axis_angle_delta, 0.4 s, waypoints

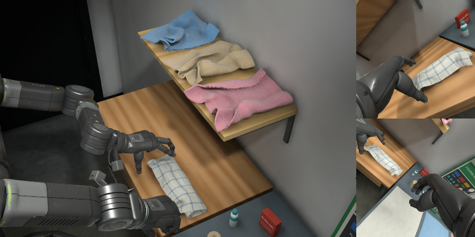R 383 -395 968, 0 0 -100, 98 18 0, 20, tips 15 29 124, 24 64 125, 6 65 125, -10 40 66, -21 39 60. L 495 -117 861, 31 -1 -95, -95 4 -31, 96, tips 15 12 123, 24 -104 125, 6 -106 125, -10 -40 66, -21 -39 59. Base. Camera 207 -861 1771, 32 66 -68, 89 -45 -1

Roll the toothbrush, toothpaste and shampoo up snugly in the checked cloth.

right position: 0.0 0.0 0.0; thumb: 0.0 0.1 0.0; index: 0.0 0.0 0.0; middle: 0.0 0.0 0.0; ring: 0.0 -0.1 -0.1; little: 0.0 0.0 0.0
left position: 3.2 -4.6 -0.1; rotation: 0.00 0.99 0.16 13.9; thumb: 0.0 0.0 0.1; index: 0.0 -0.2 0.0; middle: 0.0 0.0 0.0; ring: 0.0 0.0 0.0; little: 0.0 0.0 0.0
base: 0.0 0.0 0.0
